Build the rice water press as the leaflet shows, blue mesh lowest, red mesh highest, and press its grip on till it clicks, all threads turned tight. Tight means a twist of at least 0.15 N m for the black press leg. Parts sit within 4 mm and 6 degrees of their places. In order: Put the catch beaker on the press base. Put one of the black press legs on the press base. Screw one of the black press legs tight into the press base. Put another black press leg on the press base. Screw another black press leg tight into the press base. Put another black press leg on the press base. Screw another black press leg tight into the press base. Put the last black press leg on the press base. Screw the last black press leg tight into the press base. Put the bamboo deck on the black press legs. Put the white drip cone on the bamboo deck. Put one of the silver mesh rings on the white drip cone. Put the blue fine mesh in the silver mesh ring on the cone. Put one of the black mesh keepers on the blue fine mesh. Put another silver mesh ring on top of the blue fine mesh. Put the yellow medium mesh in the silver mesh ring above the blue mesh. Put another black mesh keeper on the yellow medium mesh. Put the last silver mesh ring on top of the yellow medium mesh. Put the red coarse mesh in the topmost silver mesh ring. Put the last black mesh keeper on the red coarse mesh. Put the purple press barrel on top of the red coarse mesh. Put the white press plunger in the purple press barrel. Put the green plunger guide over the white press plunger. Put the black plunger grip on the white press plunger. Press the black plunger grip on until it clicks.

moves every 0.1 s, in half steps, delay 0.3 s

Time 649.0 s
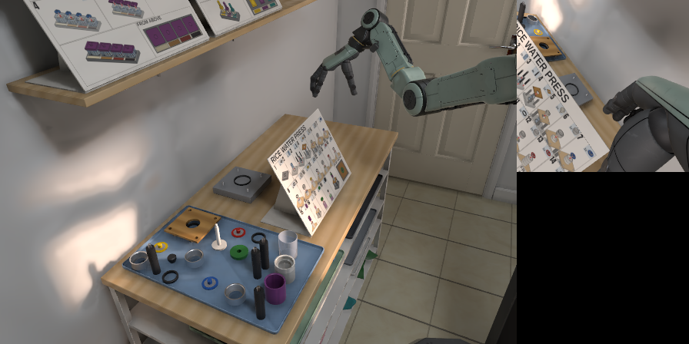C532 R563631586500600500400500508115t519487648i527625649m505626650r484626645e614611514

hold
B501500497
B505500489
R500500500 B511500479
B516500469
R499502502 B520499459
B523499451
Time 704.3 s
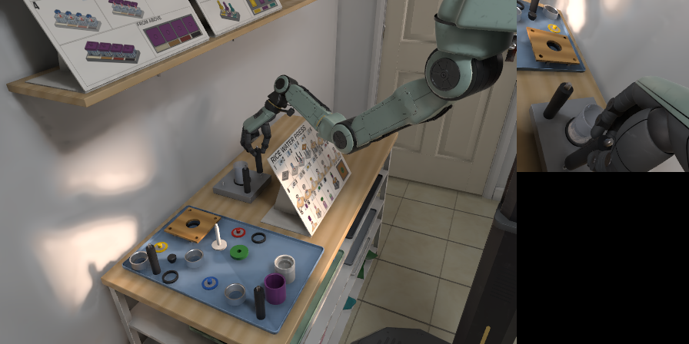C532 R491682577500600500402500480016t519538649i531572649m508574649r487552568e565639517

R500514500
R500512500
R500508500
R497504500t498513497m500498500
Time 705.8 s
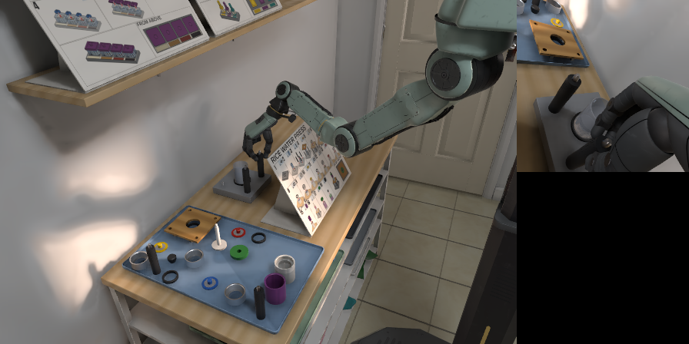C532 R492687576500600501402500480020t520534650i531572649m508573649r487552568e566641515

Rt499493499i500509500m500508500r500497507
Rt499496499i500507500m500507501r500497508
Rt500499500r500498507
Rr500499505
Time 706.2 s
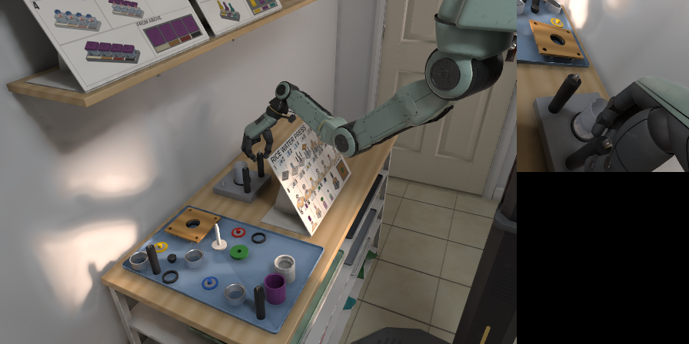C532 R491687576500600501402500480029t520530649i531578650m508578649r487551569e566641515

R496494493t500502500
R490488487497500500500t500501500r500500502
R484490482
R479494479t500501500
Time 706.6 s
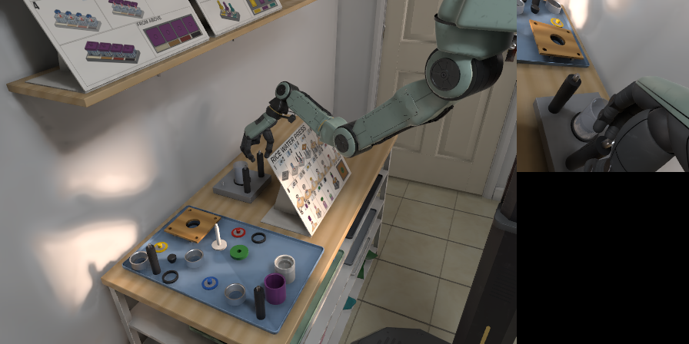C532 R491687576500600501402500480037t519527649i531583650m508583650r487548578e566641515

R470498482
R463500489t500507499
R462500508t499511499
R466500523t496513498
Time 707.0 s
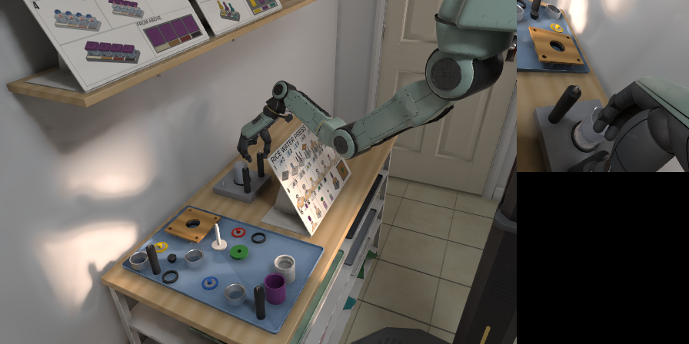C532 R488685572500600500402500480042t520522649i531583650m508583650r487548579e565642514

R485500538t491512498
R508502544t489506499
R527504532t491499500
R537502514t495495501
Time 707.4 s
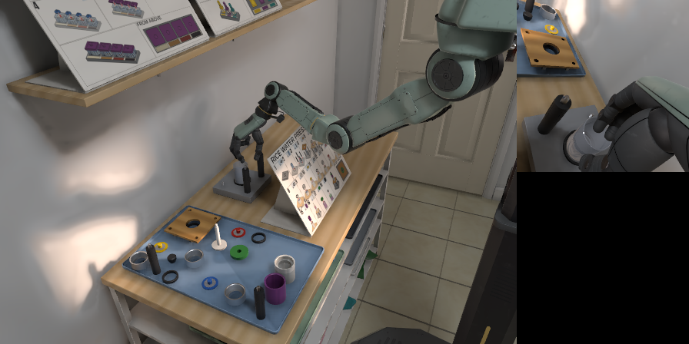C532 R481685573500600500402500480031t526533648i531583650m508583650r487548580e561638515

R535500492t499493501
R525500474t501493501
R509500465t504494501
R494502463t508497501
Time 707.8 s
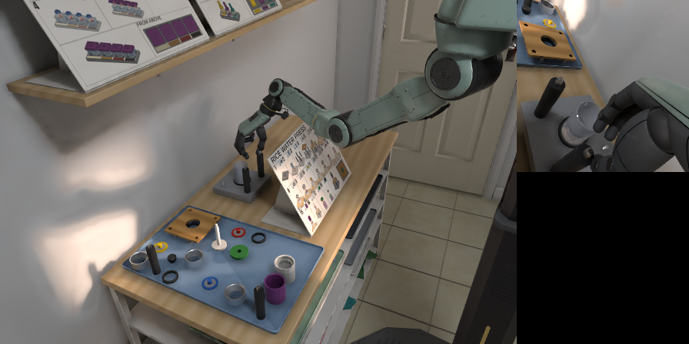C532 R487685579500600500402500480030t514535648i531583650m508583650r487548580e562635519

R474502469t510502501
R462500482t509507500
R459500502t506512499
R464500523t501515498
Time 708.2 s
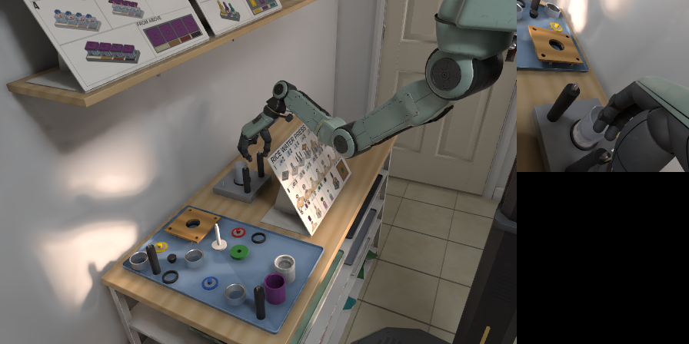C532 R489685573500600500402500480044t514520649i531583650m508583650r487548580e565642514

R484500537t495513498
R508500544t492507499
R527500535t490500500
R538504518t490494501
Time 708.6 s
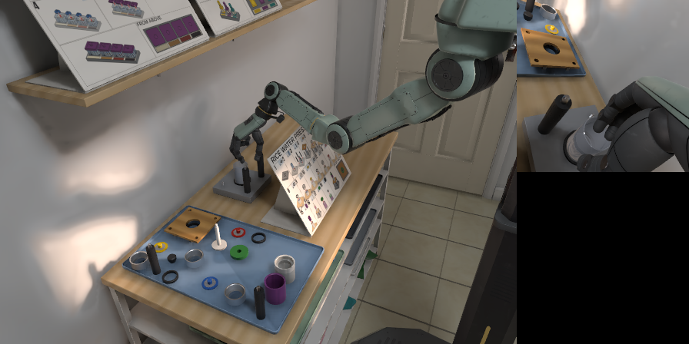C532 R481685573500600500402500480033t529531648i531583650m508583650r487548580e561638515

R538504495t493489502
R531504474t498486503
R514502463t503486503
R494502460t508491502
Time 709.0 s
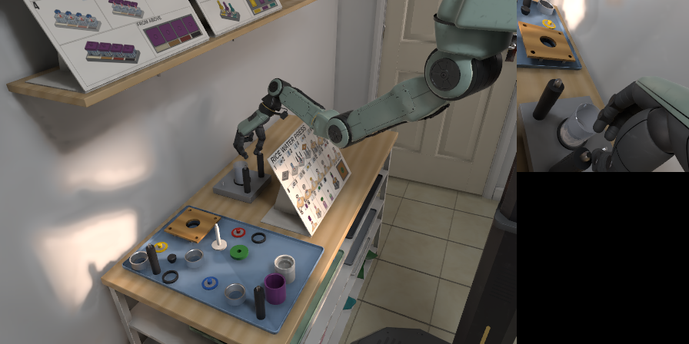C532 R486685579500600500402500480023t516541646i531583650m508583650r487548580e562635519

R474502469t510497501
R462502485t509504500
R462500505t507510499
R466500523t501514499
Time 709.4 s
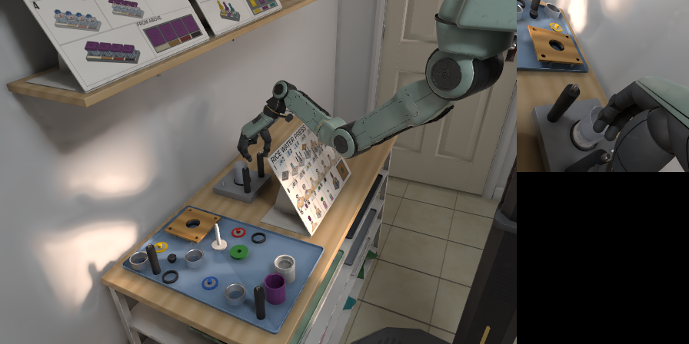C532 R488685573500600500402500480045t514519649i531583650m508583650r487548580e565642514

R482500536t495516498
R503498542t489514499
R525500538t487505499
R538504524t487497501
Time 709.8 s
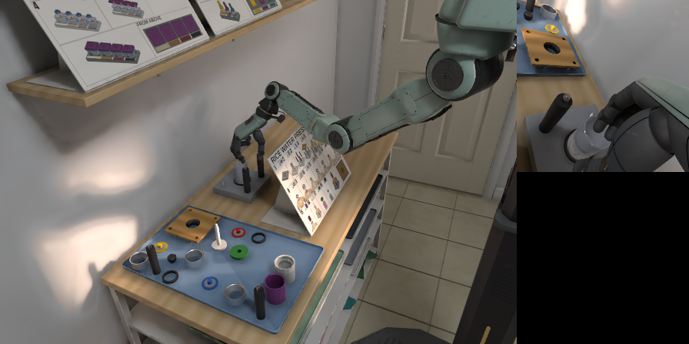C532 R482685573501600499402500481039t533525649i531583650m508583650r487548580e561638515

R540506500t490490502
R535506478t495485503
R515504462t500484503
R494504458t507487502
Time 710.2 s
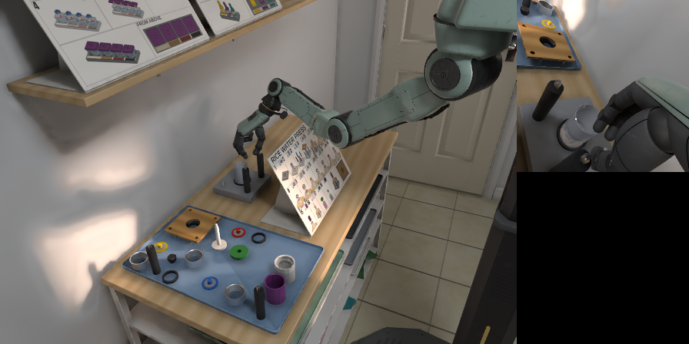C532 R486684579500600500402500481021t517543645i531583650m508583650r487548580e562635519

R473502468t510495501
R464502479t511502501
R486502478t509510500
R514500480t504515499
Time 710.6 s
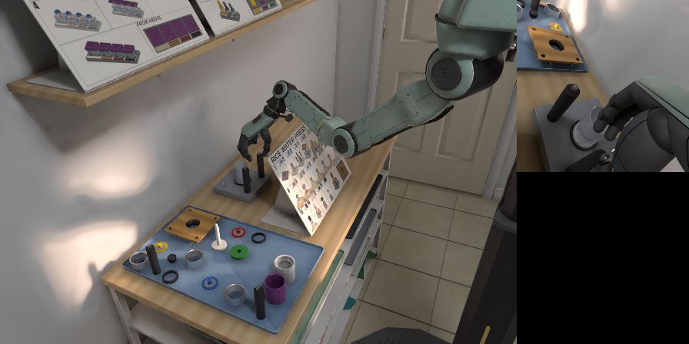C532 R488685573500600500402500480045t512519649i531583650m508583650r487548580e565642514

R536506515t501511499
R542508552t498504500
R529506545t497501500
R510504518
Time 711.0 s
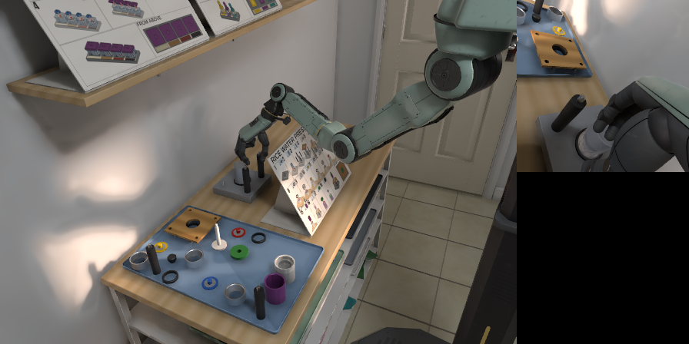C532 R488685569500600500402500480038t522526649i531583650m508583650r487548580e565644511

hold
hold
hold
hold
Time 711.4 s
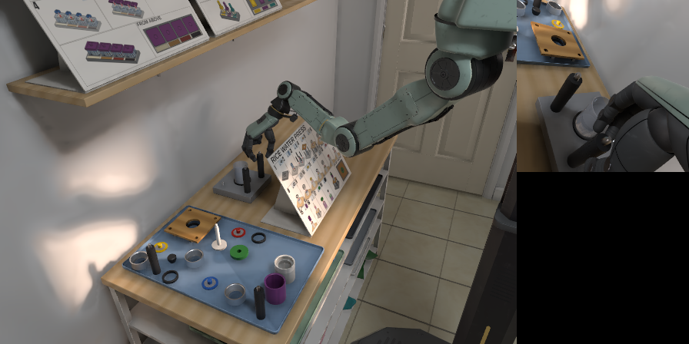C532 R493687576500600500402500480035t520529649i531583650m508583650r487548580e567641515

hold
R499500501
hold
hold
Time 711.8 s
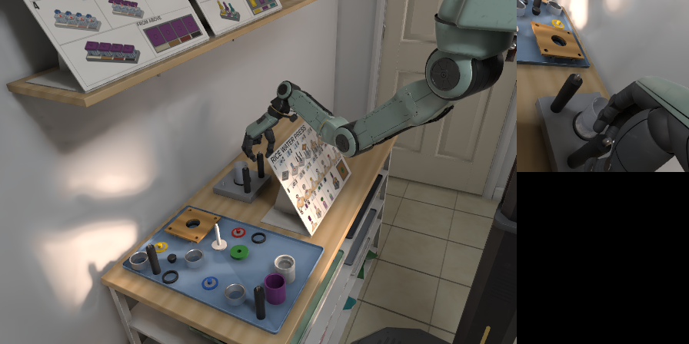C532 R493687576500600500402500480035t520529649i531583650m508583650r487548580e567641515

hold
R490494493
R480488486
R477490481
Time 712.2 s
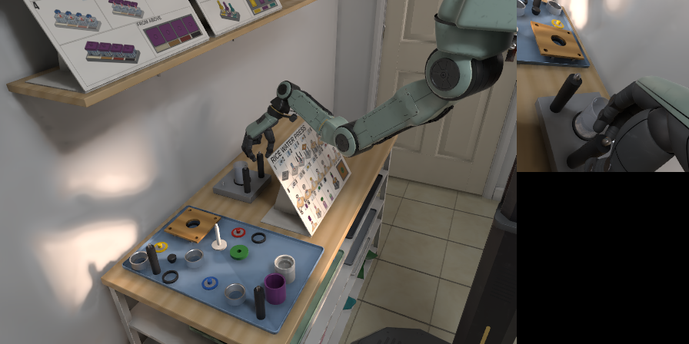C532 R493687576500600500402500480035t520529649i531583650m508583650r487548580e567641515

R477496478
R471500481
R465500491t501507499
R462500508t499511499
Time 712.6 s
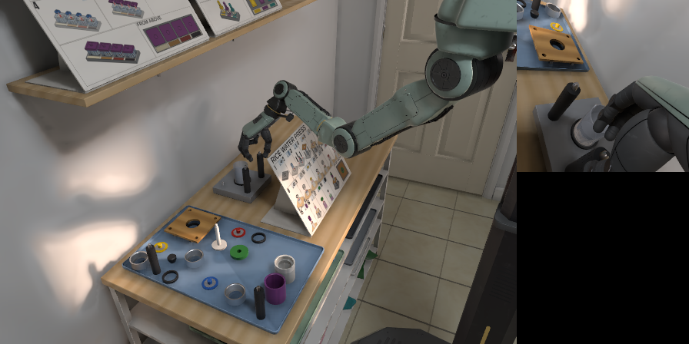C532 R489685573500600500402500480040t519524649i531583650m508583650r487548580e565641514

R466500523t496512498
R486500537t491511498
R509502542t490504499
R527500529t494499500
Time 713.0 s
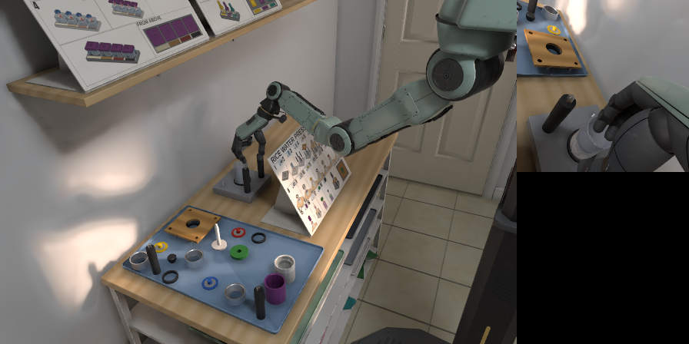C532 R482685572500600500402500480037t527527649i531583650m508583650r487548580e562640514

R537500511t497496501
R534500491t500495501
R528502477t502494501
R527506481t505494501
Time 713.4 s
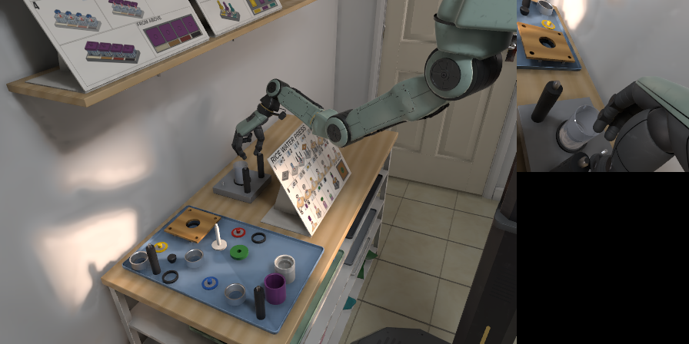C532 R485685579500600500402500480028t516536647i531583650m508583650r487548580e561634519

R528512491t508497501
R517508497t506499501
Rt503500500
R499500501t501501500
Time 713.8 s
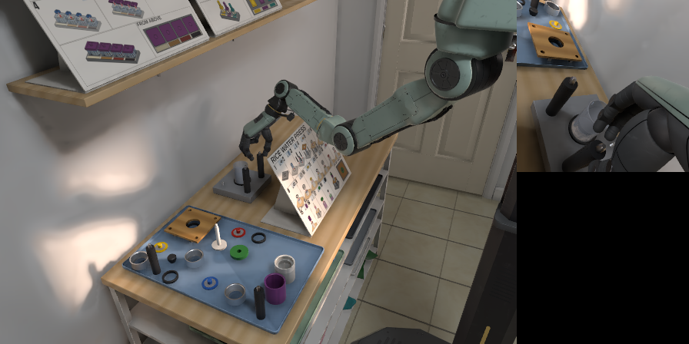C532 R491686576500600500402500480036t516528648i531583650m508583650r487548580e565640516

hold
R499498499
R491492494
R480488489
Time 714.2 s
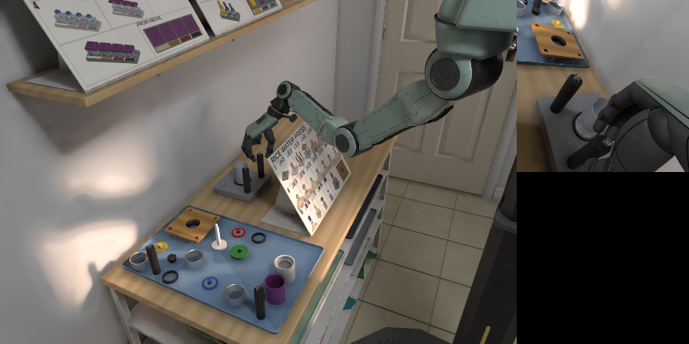C532 R493687576500600500402500480036t520528649i531583650m508583650r487548580e567641515

R477492483
R477498481
R470498482
R463500489t500508499
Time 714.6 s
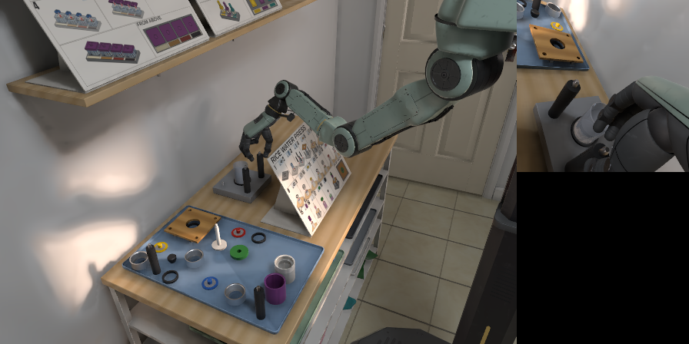C532 R490685574500600500402500480038t519526649i531583650m508583650r487548580e566641515

R462500508t499512498
R466500523t495514498
R485500538t491512498
R508500544t489506499
